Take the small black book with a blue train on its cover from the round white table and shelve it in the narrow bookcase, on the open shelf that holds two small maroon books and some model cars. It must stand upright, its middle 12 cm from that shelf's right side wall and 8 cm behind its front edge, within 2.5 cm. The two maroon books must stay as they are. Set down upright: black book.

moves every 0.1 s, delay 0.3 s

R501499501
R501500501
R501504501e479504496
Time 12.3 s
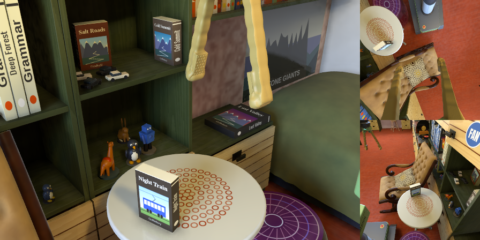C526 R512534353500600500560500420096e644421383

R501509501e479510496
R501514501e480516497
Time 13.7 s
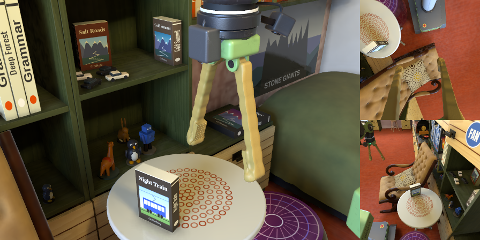C526 R512561353500600500560500420096e643445382

R501520500e480520497
R501520500e480520497
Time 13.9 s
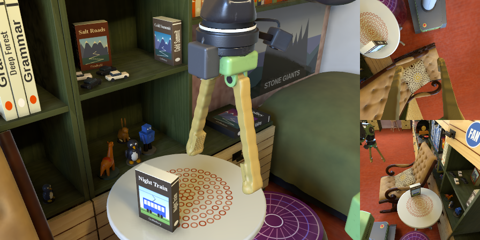C526 R512565353500600500560500420096e643450382

R501519501e481520497
R501518501e481520497
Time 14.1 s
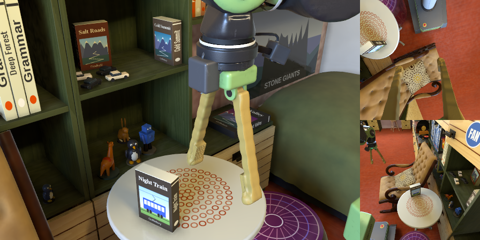C526 R512569353500600500560500420096e643452382

R500519501e481520497
R501519501e481520497
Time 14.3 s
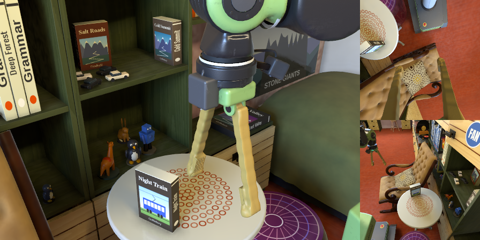C526 R512574353500600500560500420096e642459382

R501520501e481520497
R501519501e481520497
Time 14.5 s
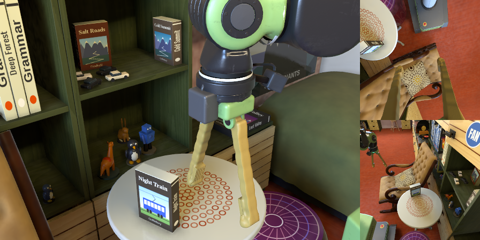C526 R512579353500600500560500420096e642463382

R501516501e483520497
R501511501e484519497
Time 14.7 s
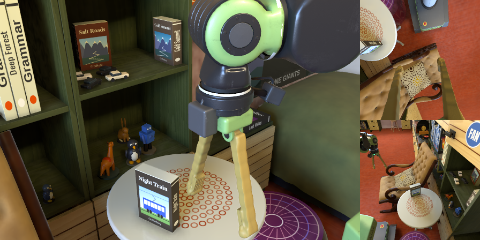C526 R512583353500600500560500420096e642468382

R501506501e483511497
hold
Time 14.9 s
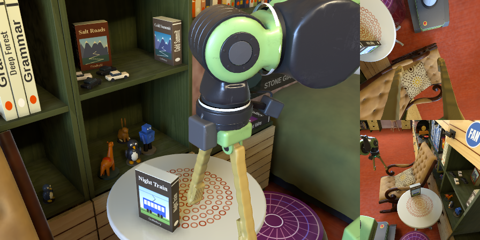C526 R512587353500600500560500420096e643473382

R501500501
hold
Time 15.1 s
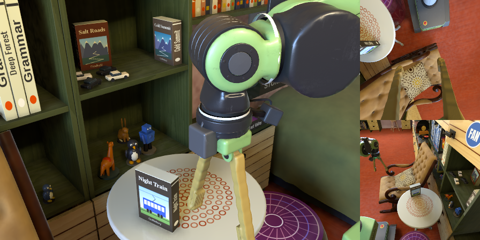C526 R512589353500600500560500420096e643476383

hold
R497505505500503503500
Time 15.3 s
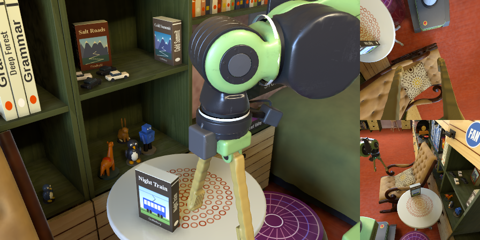C526 R512589353500600500560500420096e643476383

R493511510500507507500
R490516515500510510500
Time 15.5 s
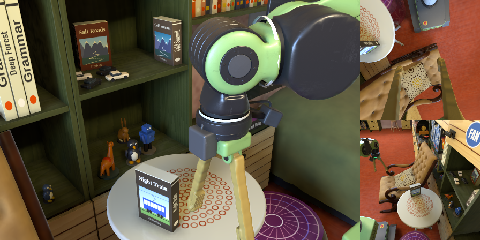C526 R512589353500600500560500420096e643476383

R488518519500512512500
R487518522500514512500
